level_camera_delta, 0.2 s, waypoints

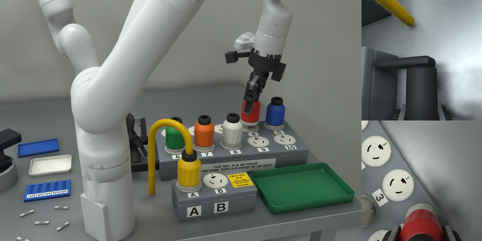R 185 420 911, -16 98 8, 43 0 90, 47. L -115 522 819, 45 87 -22, -90 42 -14, 29. Camera 557, 0 46 89, 100 0 0

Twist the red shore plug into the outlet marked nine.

R501486494500500500491 L499501500500500501471
